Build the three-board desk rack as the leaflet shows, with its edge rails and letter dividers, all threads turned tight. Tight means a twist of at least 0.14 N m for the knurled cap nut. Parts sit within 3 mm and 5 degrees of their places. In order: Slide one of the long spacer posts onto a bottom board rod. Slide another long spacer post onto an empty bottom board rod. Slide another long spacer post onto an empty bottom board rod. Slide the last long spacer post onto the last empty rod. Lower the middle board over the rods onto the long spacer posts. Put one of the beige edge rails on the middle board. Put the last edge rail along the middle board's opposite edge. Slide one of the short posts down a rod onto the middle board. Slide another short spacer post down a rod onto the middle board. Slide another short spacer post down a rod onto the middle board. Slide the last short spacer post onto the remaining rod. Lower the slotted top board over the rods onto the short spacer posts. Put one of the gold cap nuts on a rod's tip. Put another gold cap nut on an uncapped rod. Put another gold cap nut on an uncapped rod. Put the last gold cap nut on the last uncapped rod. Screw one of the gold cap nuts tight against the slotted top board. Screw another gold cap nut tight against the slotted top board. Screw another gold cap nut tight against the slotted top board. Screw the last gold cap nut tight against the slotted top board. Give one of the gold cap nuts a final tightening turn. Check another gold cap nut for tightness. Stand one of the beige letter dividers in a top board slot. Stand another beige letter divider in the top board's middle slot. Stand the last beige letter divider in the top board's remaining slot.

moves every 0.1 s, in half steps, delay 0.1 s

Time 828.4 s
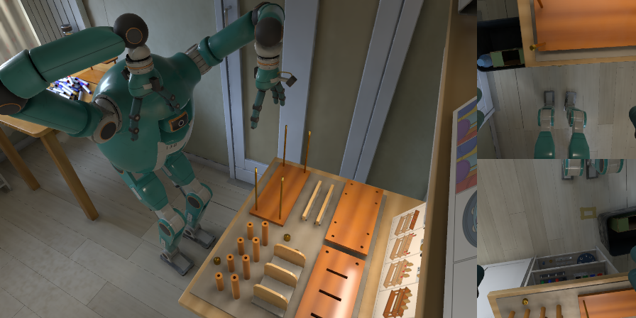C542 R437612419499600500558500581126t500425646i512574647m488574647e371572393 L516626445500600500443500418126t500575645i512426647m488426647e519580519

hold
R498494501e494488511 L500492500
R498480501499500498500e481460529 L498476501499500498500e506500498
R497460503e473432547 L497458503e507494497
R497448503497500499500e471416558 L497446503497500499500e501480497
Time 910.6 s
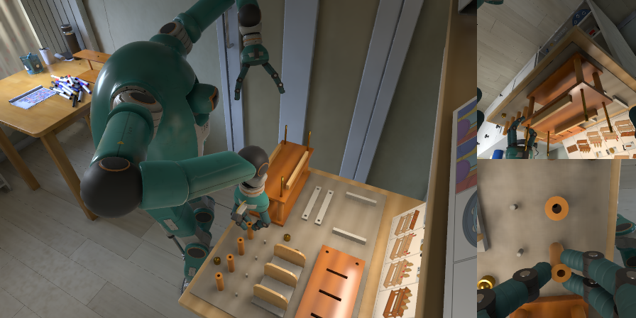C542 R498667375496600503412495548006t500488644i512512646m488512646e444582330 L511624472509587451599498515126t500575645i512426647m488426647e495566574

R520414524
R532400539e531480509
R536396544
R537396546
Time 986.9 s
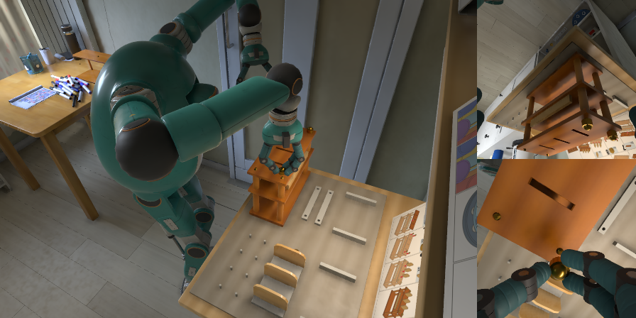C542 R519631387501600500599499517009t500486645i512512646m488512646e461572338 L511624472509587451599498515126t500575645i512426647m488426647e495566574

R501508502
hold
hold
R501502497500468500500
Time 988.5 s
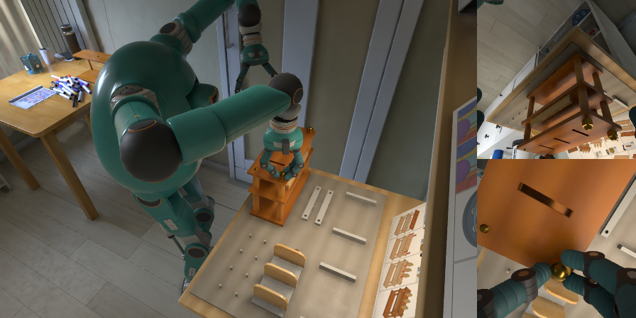C542 R519634388501600501598499482008t500487644i512512646m488512646e461571338 L511624472509587451599498515126t500575645i512426647m488426647e495566574

R500502500501620502500
R502502499501620502500
R502502499501622502500e501490504
R502500499501622502500
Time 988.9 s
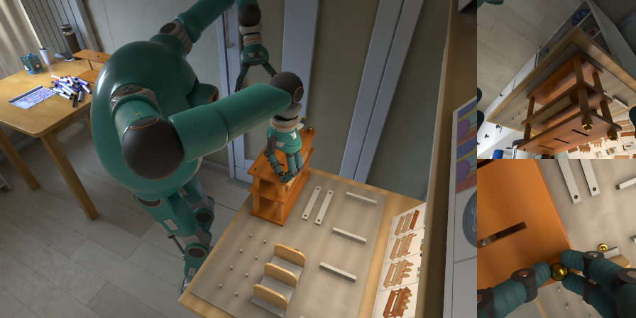C542 R520634388501600499548499412008t500486645i512512646m488512646e462571339 L511624472509587451599498515126t500575645i512426647m488426647e495566574

R502500499501622502500
R501502497501622502500
R501502497500622500500e499492503
R501502497500622500500
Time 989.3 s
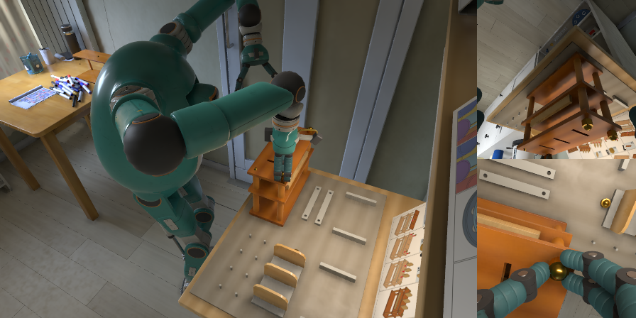C542 R520634388500600499462499407008t500486645i512511646m488512646e463570339 L511624472509587451599498515126t500575645i512426647m488426647e495566574

R501502497503622501500
R499502496503622501500
R499502496501622502500e499492503
R499502496501622502500
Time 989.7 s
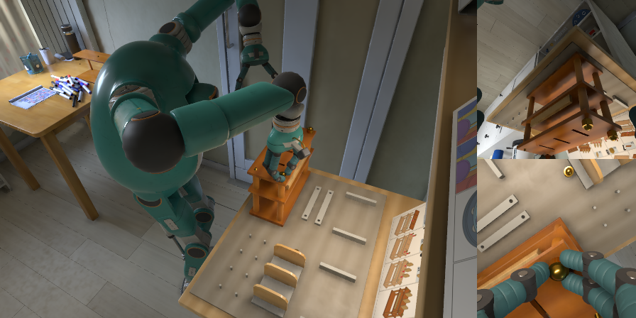C542 R520634387500600499404499472008t500486645i512511645m488512646e463568340 L511624472509587451599498515126t500575645i512426647m488426647e495566574

R499502496501622502500
R499500496501622502500
R497502497503622501500e497492503
R497502499503620501500
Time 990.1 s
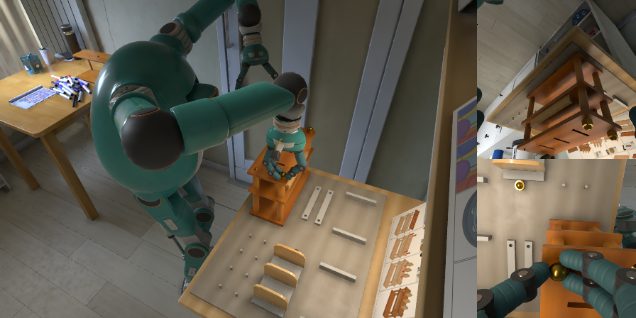C542 R520634387499600500418499558008t500486645i512511645m488512646e462567340 L511624472509587451599498515126t500575645i512426647m488426647e495566574

R497500499501620502500
R497502499501622502500
R497502499503622501500e494494500
R496502500503620501500
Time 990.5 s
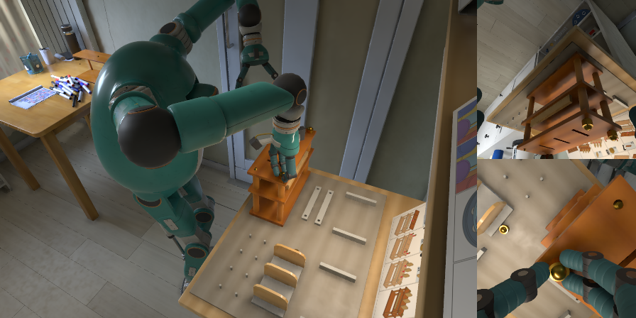C542 R520634387500600501493499600008t500486645i512511646m488512646e461566340 L511624472509587451599498515126t500575645i512426647m488426647e495566574

R496502501503614501500
R498502501501572502500
hold
hold
